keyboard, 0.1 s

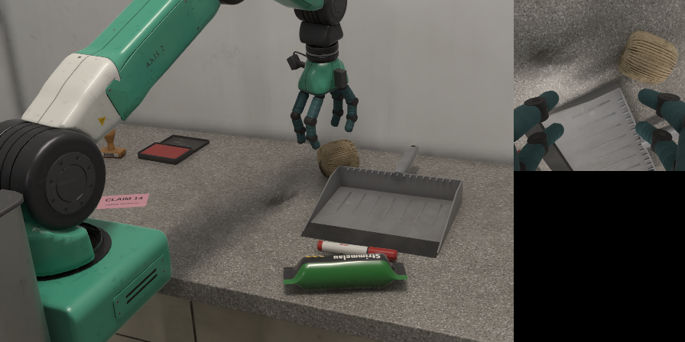R 98 501 1316, 1 100 10, 75 -7 66, 76, tips 19 -47 147, 18 46 147, -18 45 148, -18 -46 147. Camera 637, -3 40 92, 100 7 0

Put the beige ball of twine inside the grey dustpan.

> d5 f2 w7 i2 e3 j2 z21
